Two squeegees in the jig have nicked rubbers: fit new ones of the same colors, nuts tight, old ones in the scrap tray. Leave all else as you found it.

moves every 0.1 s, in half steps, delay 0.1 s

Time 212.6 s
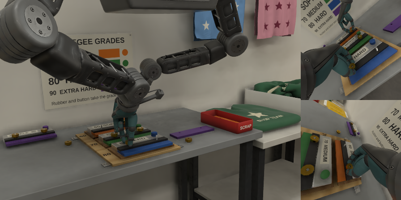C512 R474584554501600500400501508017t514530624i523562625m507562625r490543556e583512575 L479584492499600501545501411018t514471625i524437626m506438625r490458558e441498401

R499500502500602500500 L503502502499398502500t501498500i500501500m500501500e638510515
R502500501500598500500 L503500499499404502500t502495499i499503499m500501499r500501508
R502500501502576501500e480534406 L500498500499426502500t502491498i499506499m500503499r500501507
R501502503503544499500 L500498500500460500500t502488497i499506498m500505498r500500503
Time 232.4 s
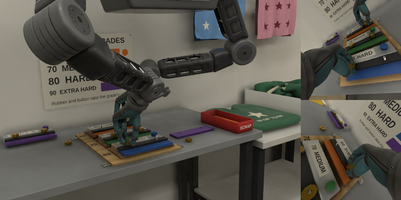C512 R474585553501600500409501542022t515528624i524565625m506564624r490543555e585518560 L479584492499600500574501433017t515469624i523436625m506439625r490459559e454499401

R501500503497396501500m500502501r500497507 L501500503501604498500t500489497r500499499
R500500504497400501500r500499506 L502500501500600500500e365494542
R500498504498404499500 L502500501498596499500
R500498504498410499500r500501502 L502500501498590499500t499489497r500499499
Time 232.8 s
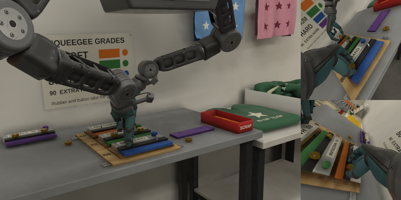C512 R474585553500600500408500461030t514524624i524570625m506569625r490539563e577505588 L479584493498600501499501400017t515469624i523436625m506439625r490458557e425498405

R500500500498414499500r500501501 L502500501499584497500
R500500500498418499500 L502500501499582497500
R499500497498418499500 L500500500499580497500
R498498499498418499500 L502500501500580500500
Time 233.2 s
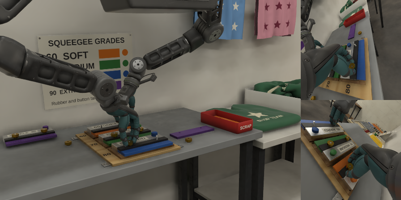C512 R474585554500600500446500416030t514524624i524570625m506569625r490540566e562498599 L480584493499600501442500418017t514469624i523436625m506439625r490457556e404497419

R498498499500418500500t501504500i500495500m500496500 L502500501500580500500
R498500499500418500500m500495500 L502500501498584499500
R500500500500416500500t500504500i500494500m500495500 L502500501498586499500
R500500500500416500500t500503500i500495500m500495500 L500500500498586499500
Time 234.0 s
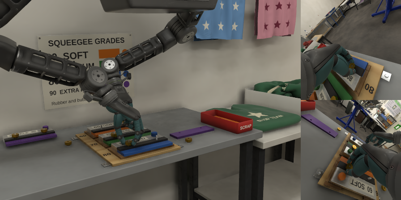C512 R474584554500600500549499413019t515529624i524563626m506563626r490541566e534497597 L480584493500600501401500512017t515469624i523436625m506439625r490457556e386497459

R501502498500570500500t500506498i499494498r500500497 L503500499500432500500t500503500i500496500m500497500
R501500498500584500500 L501500498500416500500t500505500i500494500m500494500r500500501
R500500500500588500500i499496499r500500497e582502507 L501500498500410500500t501506500i500496500m500494500r500502505
R500500500500584500500r500500497 L501500498500414500500r500501505
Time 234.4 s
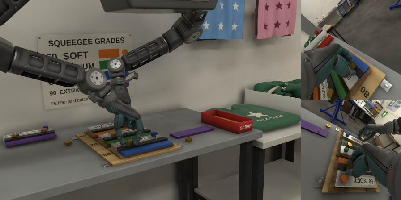C512 R474585554501600500513500401018t514530624i524562625m506563625r490541563e544498599 L480584493499600500403500476025t514473625i523432625m506435625r490457556e388497445

R500500500500580500500 L500500500502418501500t501501500m500498500r500501505
R500500500499580502500r500501497 L500500500502418501500r500501505
R500500500499582502500e578512479 L500500500502418501500r500501505
R500500500500582500500 L500500500502416501500e589502414
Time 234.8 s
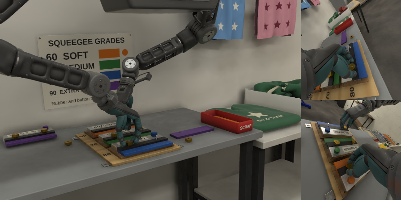C512 R474585554501600500457500410018t514530624i524562625m506562625r490541559e559498599 L480584493500600500432500427031t515477625i523431625m506431625r490459563e400497424

R500500500500582500500t502507499r500501498e570524461 L498500499501414503500
R500500500500586500500t502508498i499496499m500496499 L499500502501412503500
R501500498500590500500t502507498m500497499 L500500500502410501500
R501500498500594500500t502507498r500501499 L500502500502404501500e632506451
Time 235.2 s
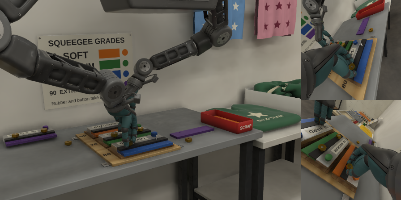C512 R474585554501600499415500447018t514530624i524562625m506562625r490542557e573503591 L480584493500600500483500401031t515476625i523431625m506431625r490460566e418498408

R501502498500600500500t502508498m500496499 L498500499501396503500
R500500500503608499500t503510497i499495498m500495498 L500500500501390503500t500494500i500505500m500505500e653510482
R500500500503618499500 L498500499501382503500
R500500500503614499500 L498500499501386503500t500494500i500505500m500505500
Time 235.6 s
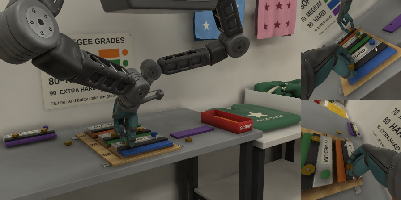C512 R474585553501600499401501512017t514530624i524562625m506563625r490543556e584515569 L479584493500600500549500413028t515475625i523432625m506432625r490460566e445499401

R502500501501594498500t502510498i499495499 L500498500499406502500t500499500i500501500m500501500
R500500500501556498500t501506499i499497499m500497499 L499498502499444502500t501495498i500501499m500501499r500500499
R500500500501504498500t500501500i500499500m500499500 L499500502499496502500t501491497i500503499m500503498r500500497
R498500499503452499500t500498500i500501500m500502500 L500500500499546502500t501489497i500504499m500505498e434502486
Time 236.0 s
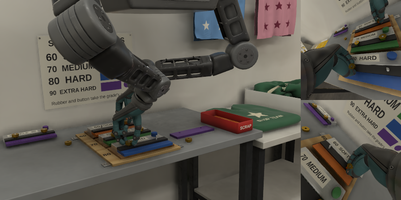C512 R474585554500600499427501569017t515530624i524562625m506562625r490543556e583523542 L479584492500600500591500459020t515471625i523436625m506435625r490460566e470499404

R498500499500410500500t500496500i500503500m500503500 L499500502500590500500r500500497
R498500499500390500500t499495500i500504500m500504500e505448662 L497500501500610500500i499504499m500505499r500500497
R499500502500388500500t500497500i500503500 L499500502500612500500i499504499r500500497
R501500503498394499500i500503500m500503500r500498504 L498500503501606498500t499491497m500505498r500500497
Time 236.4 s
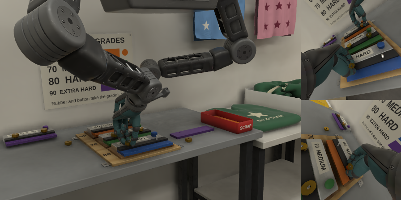C512 R474585553501600500403501525025t515526624i524565625m506566625r490543556e585517562 L480585492499600500560501420017t516469624i524437625m506436625r490460562e450499401

R500500500496400500500r500497506 L499498502501600498500r500499497
R500500504497402501500i500502500r500497507 L499498502501598498500e367494546
R500500504497406501500t500499500r500499505 L501500503501594498500
R499498502498410499500r500500504 L499500502499588497500t498490498m500504499r500499498
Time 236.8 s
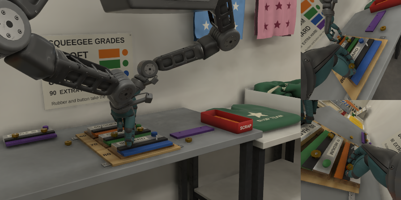C512 R474585553500600501410501457029t515525624i524568625m506569625r490540562e576505589 L480584493498600500494500400017t516469624i523438625m506437625r490459558e424498405

R498498499498414499500e427478540 L499498502498584499500
R498498499498416499500 L499498502500582500500
R498500499498418499500 L501500503501582498500
R498498499498420499500 L501500503499580497500
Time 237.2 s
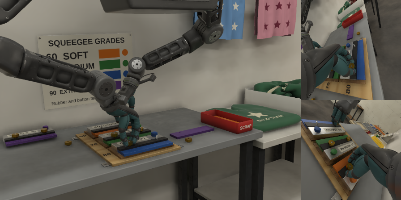C512 R474585554500600500450500413030t515524624i524569625m506569625r490540566e561499598 L480584493498600501439500421017t516469624i523438625m506437625r490458556e403498420

R500500500498420499500t500504500i500495500m500495500 L501500503498582499500
R500500500500416500500 L501500503498584499500
R500500500500414500500i500494500m500495500e416492496 L501500503498588499500
R500498500500418500500t500503501i500496500m500496500 L501500503498584499500
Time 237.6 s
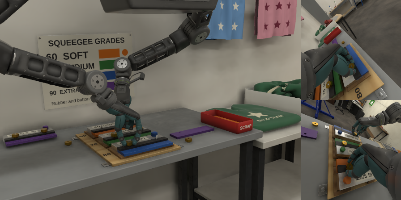C512 R474585554500600499496499400025t515526624i524566626m506566625r490540566e547499599 L480584493499600501409499459017t516469624i523438625m506437625r490458556e390498440

R499498502500428500500t500501500i500499500m500499500 L502500504498576499500
R500500500500446500500t500504499i499498499m500498499r500500499 L503500502498556499500
R500500500501472498500t500509497i499496498m500497498r500500497 L502498501498530499500
Rt501509497i499494498m500496498 L502500501
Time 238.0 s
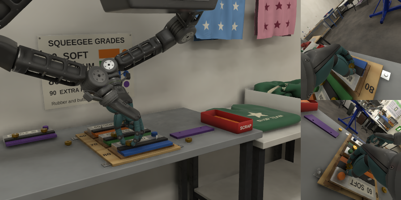C512 R474584554500600499548499412020t515528625i524563626m506563625r490540566e533498597 L480584493499600501401499511017t516469624i523437625m506436625r490458556e386498460

Rt500506499m500497499r500500497
R500500500500500500500r500500497
hold
Rr500501497
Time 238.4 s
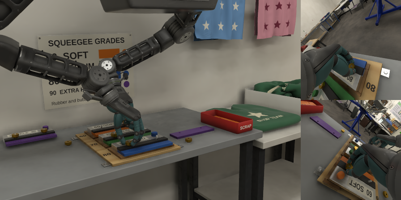C512 R474585554501600500555499416018t515529624i524562625m506561624r490540562e532497597 L480584493500600501402499519017t515469624i523437625m506436625r490458556e386498462

hold
hold
R501500503r500501498
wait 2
R501500503500524500500 L502500501500478500500t499495499i500502500m500503499
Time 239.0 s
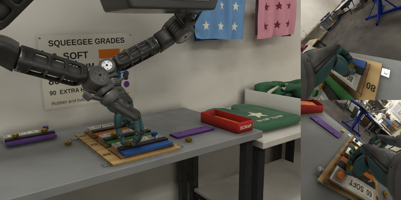C512 R474585554501600500555499416018t515529624i524562625m506561624r490542557e532497597 L480584493500600501402499519017t515469624i523437625m506436625r490458556e386498462

R501500503500548500500 L502500501500452500500t500499500i500501500m500501500
R504502500500572500500e567504512 L502500501500428500500t500502500i500498500m500498500
R503502499500582500500t503508498r500501499 L502500501500416500500t501504500i500495500m500496500
R503500499500588500500t503510497i499495499m500496499 L501500498502412501500t501506500i500494500m500494500r500501502
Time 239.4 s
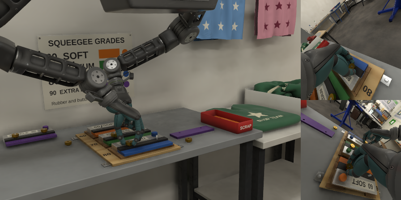C512 R474585554501600500530500404018t514529624i524562625m506562625r490542557e539498598 L480584493499600500400500491020t515471625i524436625m506435626r490458556e387498451

R503500499500586500500 L501500498502416501500t500505500i500495500m500496500r500501505
R503500499500582500500 L501500498502418501500t500502500i500498500r500501505
R503502499500580500500i499494498e569498497 L500500500502420501500r500501506
R501502498500582500500e571506487 L501500498502420501500r500501505
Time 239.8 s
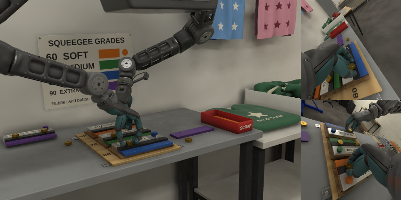C512 R474585554501600500472500404017t514530624i524562625m507562625r490543556e555499599 L480584493499600500422500437031t515476625i524430625m507430625r490459560e396498429

R501502498499582502500e577518469 L500500500502418501500
R503502499499584502500 L501500498500416500500r500500502e598502423
R503502499500586500500 L501500498500412500500
R501502498500590500500 L501500503501410503500
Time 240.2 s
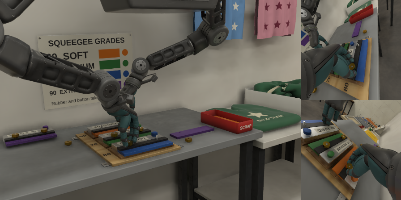C512 R474585554501600500425500434017t514530624i524562625m507561625r490543556e570501594 L480584493500600500467500405030t515476625i524430625m507430625r490460565e413497411

R500502496500594500500t503510498 L503500499501404503500e629506452
R500502496502600501500 L501502498501398503500
R499502497503608499500 L500500500501392503500t500494500i500504500m500505500
R501502498503616499500 L501500498499386502500e659508500
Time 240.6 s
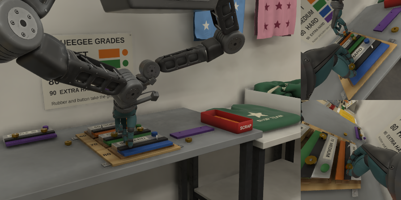C512 R474585554501600499400501492017t514529624i524561625m507561625r490543556e582511577 L479584493500600501531501405030t515476625i524430625m507430625r490460566e437498402

R501502498500616500500 L501500498499386502500t499494500i500505500m500506500
R501500498502596501500 L500500500499404502500t500498500i500505500m500505500
R501500498503562499500t503507498i500497499m500498499 L502500501499438502500t500498499i499500500m500501500
R498502499503508499500t501501500i500499500m500499500 L501500503500492500500t501494498i499501499m500501499r500500499
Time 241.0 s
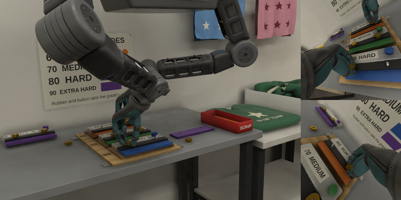C512 R474585554500600499421501561017t514529624i524562625m507561625r490543556e584522546 L479585492499600500587501451019t514471625i524436625m506437626r490460566e466499403

R498502499500458500500t500498500i500501500m500501500 L501500503500542500500t501489497i499503499m500503498r500500497
R497500498500414500500t499496500i500503500m500503500 L498500503500586500500i500504499e383500476
R498500499500392500500t499495500i500505500m500507500r500500501 L498500503500608500500r500500497
R497500501500388500500t500497500i500505500m500507500r500498505 L498500503500614500500t501490497i500505498r500500497
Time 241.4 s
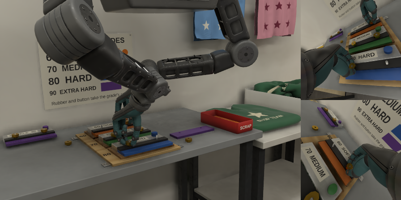C512 R474585554501600500411501546022t515527624i524564625m507563625r490543556e585520553 L479585492499600500577501436017t514469624i523436625m506438625r490460563e459499402

R499500502498394499500r500497506 L501498503501608498500r500500497
R501498503497400501500m500502500r500498506 L501498503501602498500i499504499r500500497e361494529
R501498503497402501500r500499505 L501498503501596498500m499503499r500499497
R501500503498406499500m500499500 L502498504500594500500
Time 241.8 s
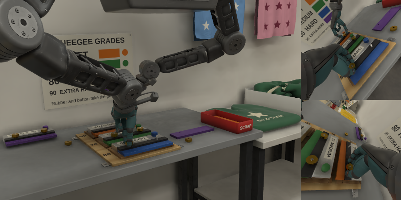C512 R474585553501600501402501482030t515524624i524569625m507570625r490540561e580509582 L479585492499600500520501402017t515469624i524436625m507438625r490460560e430498403

R499498502498410499500 L502498501499588497500
R498498499498414499500 L502500501499584497500i500505499r500499498
R498498499497416501500r500500501 L503500502499582497500
R498500496497418501500 L502498501498582499500
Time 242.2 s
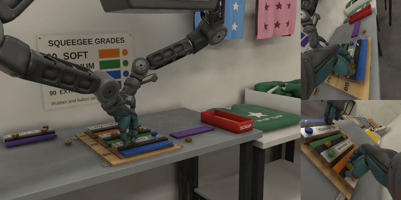C512 R474585554501600501437501423030t515524624i524569625m507569625r490540565e565499597 L479585493499600501452500412017t515469624i523436625m506438625r490459557e408497415

R500500500498420499500 L502498501498580499500r499499499
R501500498500418500500t500504500i500495500m500495500 L503500502498580499500
R498498499500416500500 L503500499498584499500
R498498499500414500500t500504500i500495500m500495500 L503498499498588499500
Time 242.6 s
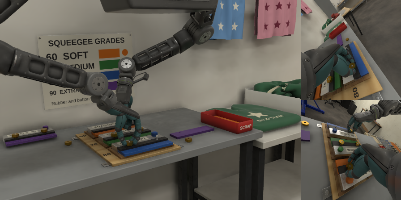C512 R474585554500600500488500401028t515525624i524568625m507568625r490540566e552499599 L480584493499600502413500450017t515469624i524436625m506438625r489457555e393497433

R500500500501416498500t500504500i500496500m500496500 L503500499497586498500e464500630
R500500500500426500500t500504500i499499500 L503500499497576498500
R499500502500452500500t500499500i499499500m500499500 L502498501497550501500t500494498i499504499m500502499
R502500501500500500500t500504499i499496499m500498499r500500499 L501498498497502501500t500499500i500501500m500501500
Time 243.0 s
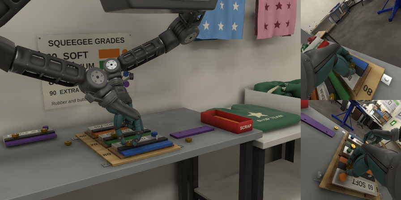C512 R474585554500600499543499410019t515529624i524564626m507563625r490540566e536499597 L480584493500600501400500505016t515468624i524435625m506438625r489457555e386497457

R501502498501544498500t500508498i499494498m500496498r500500497e537500508 L502500497498458499500t500502500i500498500m500498500
R503502499501574498500t501511497i499493498m500495498 L502500497500428500500t500504500i500496500m500496500
R500500500500586500500t502509498i499495499m500496499r500500497 L503500499500414500500t501504500i500495500m500495500
R501500498500588500500t502507498i500497499m499497499r500500497 L501500498500410500500i500497500
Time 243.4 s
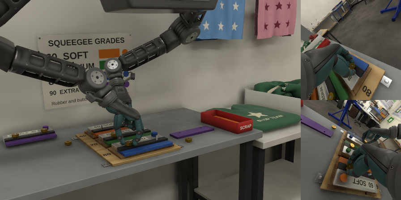C512 R474585554501600500526500403018t514530624i524563625m507562625r490540564e541499598 L480584493500600501401500488021t514471624i524433625m506436625r489457555e387497450

R501500498500584500500i499496499 L501500498500414500500t500502500m500497500r500501503
R501500498500580500500t503508498r500501497e573498499 L498500499502418501500r500501504
R501500498499580502500t503510497i499495498m500496498 L500500500502420501500t500501500r501502506
R501500498499580502500r500501497 L500500500502418501500t500501500r501501505
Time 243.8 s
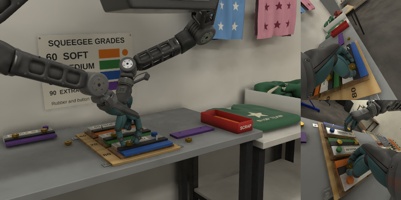C512 R474585554501600500468500405018t514530624i524563625m506562625r490540560e557499598 L480584493500600500424500434028t515474624i524431625m506432625r489458558e397497428

R501500498500582500500t503511497i499494498m500495498r500501497e576520467 L502500501502416501500m501499500r500501505
R500500500500584500500 L500500500502412501500r500501504e603502422
R501500498500590500500 L500500500501408503500
R500500500502594501500m500496499r500502499e573550413 L499500502501406503500
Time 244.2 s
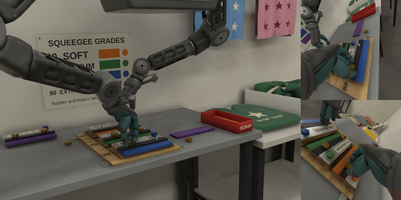C512 R474585554501600499422500438017t514530624i524562625m506561625r490542557e571502593 L480584493500600500471500404029t515475624i524431625m506431625r490460564e414498411

R499500497502598501500 L501500498501402503500
R499500497502600501500 L498500499501398503500e640506470
R498500499500608500500 L498500499501390503500t500496500i500505500m500504500
R500500500501616498500 L499500502502382501500
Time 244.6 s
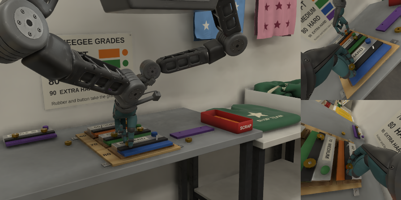C512 R474585554500600499400500498017t514530624i524562625m506561625r490544556e583513573 L479585493500600500536500407029t515475624i524431625m507431625r490460566e440499401

R502500501503610499500 L501498498502390501500t500496500i500505500m500504500e646506518
R502500501503590499500 L498498499501412503500t501502500i500505500m500504500
R502500501503558499500 L497500501499442502500m500504500
R502500501501528498500 L499500502499472502500t501497500i500501500m499500500
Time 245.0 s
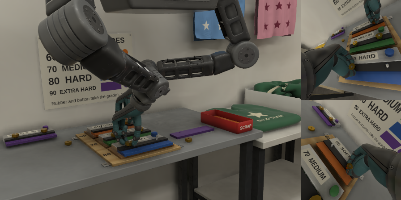C512 R474585554500600499424500564017t515530624i524563625m506561625r490544556e584523542 L479585492499600501589501453022t514473624i524437625m507436625r490460566e467500403

Rt501507499i499495499m500497499 Lt501491498i499502499m500501499r500499498
Lt501487497i499504498m500503498r500500497
R500500500501500498500t501509498i499494499 L500500500500500500500t500490498i499503499m500502499r500500497
Rt501510497i499493498m500496498 Li500504499m500503499r500500497
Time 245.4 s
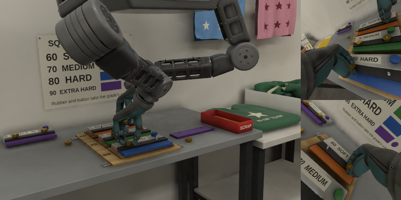C512 R474585554500600499432500573017t515530624i524563625m506561625r490544556e582524537 L479585492499600500594501465018t516471624i523438625m506437624r490460564e472500405

Rt501509497i499494498 Lr500500497
R500500500500496500500t501505499i499496499m500498499 L500500500500504500500t500494499m500502500r500500497
R500500500500476500500t500502500i500499500m500499500e511492539 L500500500500524500500r500499497
R500500500500452500500t500499500i500501500m500501500 L499500502500548500500i499503499
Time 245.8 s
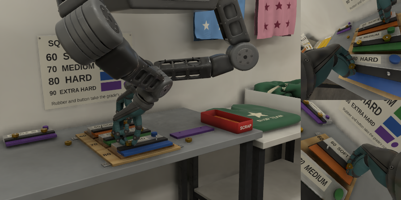C512 R474585554501600500431501573017t515530624i524563625m506561625r490544556e582524537 L479585492499600500593501464018t515470624i524438625m506437625r490460560e471500405

R497500501500418500500t500497500i500503500m500503500 L499500502500582500500m500503499r500499498
R498502499498394499500t500495500i500505500m500505500 L499500502500606500500
R497500501497386501500t500495500i500506500m500507500r500498504 L500500500500614500500t500493498i499504499r500499499e343494494
R499498502497390501500t500498500i500504500r500497506 L500500500501610498500t500491497m500504498r500499499
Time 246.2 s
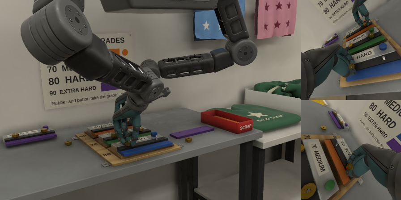C512 R474585554501600501408501540022t515528624i524565626m506564625r490544556e585519558 L479585492498600500572501431018t516470624i524438625m506437625r490459557e453499401

R499498502497396501500m500502500r500497507 L500500500499604497500t500490497i499505499r500499499
R499498502497400501500r500499505 L500500500499600497500
R501500503497406501500i500499500r500500504 L499500502500596500500
R501500503498410499500 L499500502500590500500
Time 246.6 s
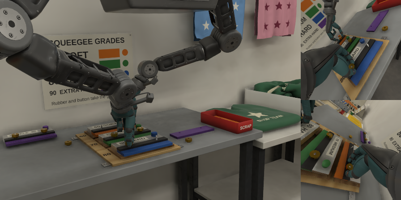C512 R474585554501600500409501459030t515524624i524570626m506569625r490540563e577506586 L480585493499600500497500400017t516470624i523439625m506437624r490457556e425498405

R501500498498414499500 L499500502498584499500
R497498498498416499500 L499500502499582497500
R497498498498418499500 L501500503499582497500
R498498499498420499500 L501500503499580497500
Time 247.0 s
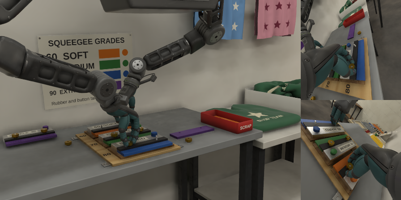C512 R474585554500600500447501415030t515524624i524569626m506569625r490540565e563500597 L480584493499600501441500419017t516470624i523439625m506437624r490457556e405497419

R500500500500420500500t500505500i500494500m500495500 L501500503498580499500
R500500500500416500500 L501500503498584499500
R498500499500414500500t500504500i500493499m500495500 L501500503498588499500e449500631
R499498502500416500500t500504500m500496500 L501500503498586499500t498490498
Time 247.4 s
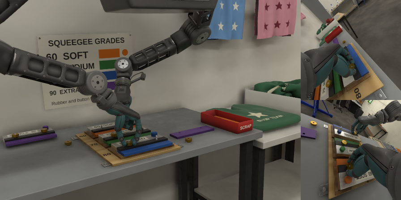C512 R474585554500600500501500400022t515528624i524565626m506565625r490540565e548500598 L480584493499600501407499462017t516470624i523439625m506438624r490457556e391497439

R502500501500426500500t500501500m501500500 L501500503498576499500
R500500500500448500500t500505498i499497499m500498499r500500499 L501500503498554499500t499494498i500503499m500502499
R500500500501494498500t500510497i499495499m500496498r500500497 L501500503500508500500t500499499i500501500m500501500
R500500500501538498500t500511497e530500509 L502500501500462500500t500502500i500499500m500499500
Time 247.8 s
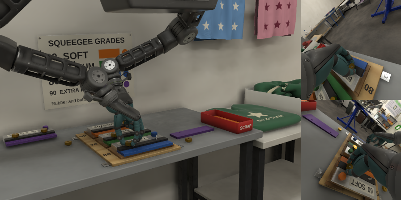C512 R474585554500600500546500411019t516529625i524562625m506564625r490540565e535499597 L480584493500600501400500509017t516470624i523439625m506437624r490457556e386497459

R501500498500570500500i499494498m500495498r500500497 L502500501500430500500t500504500i499497500m500497500
R500500500500584500500t501511497r500500497 L502500501500418500500t500505500i499495500m500496500
R500500500500586500500i499495499m500494498 L501500498500416500500m500497500
R500500500500584500500r500501497 L501500498500416500500t500501500i500496500r500501502
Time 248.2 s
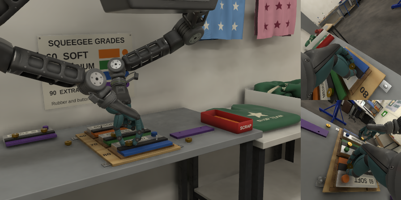C512 R474585554501600500513500401017t514530624i524561625m506563625r490540561e545500598 L480584493499600501403500474025t516474624i523435626m507434625r490457556e388497445

R500500500499580502500e574496500 L500500500500418500500t499500500m500499500r500501505
R500500500499580502500 L503500499502420501500i501498500m500498501r500501505
R500500500500580500500t502511497r500501498 L502500501502420501500r500501506
R500500500500582500500 L502500501502418501500r500501505
